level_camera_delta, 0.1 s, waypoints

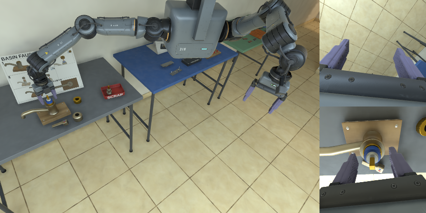R -567 858 834, -1 100 1, 68 0 74, 65. L 448 499 548, -8 100 -2, -85 -6 52, 94. Base. Camera 993, 8 71 70, 99 -11 0

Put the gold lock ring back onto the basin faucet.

R509451512500500501501 L500500500 B500500500
